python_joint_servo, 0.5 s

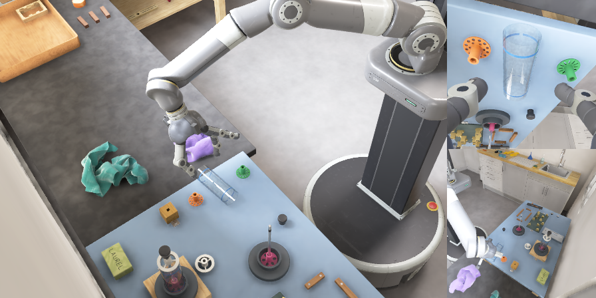R joints 39 68 19 56 -23 89 117, 665 -244 949, -8 43 -90, -99 -12 3, 78, tips 0 -52 176, 30 122 159, 0 50 178, -30 122 159. Torso joints 871. Base. Camera 1152 559 2192, -35 -51 -79, -77 63 -6
arm.servo_j([0.678, 1.183, 0.326, 0.975, -0.410, 1.549, 2.046])
arm.gripper.move(0.078)
arm.move_thumb(0.000, -0.052, 0.176)
arm.move_index(0.030, 0.122, 0.159)
arm.move_middle(0.000, 0.050, 0.178)
arm.move_ring(-0.030, 0.122, 0.159)
torso.move(0.871)
base.move(0.000, 0.000, 0.000)

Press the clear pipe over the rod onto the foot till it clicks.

arm.servo_j([0.672, 1.249, 0.311, 0.888, -0.406, 1.620, 2.059])
arm.gripper.move(0.079)
arm.move_thumb(0.000, -0.053, 0.176)
arm.move_index(0.030, 0.126, 0.155)
arm.move_ring(-0.030, 0.126, 0.155)
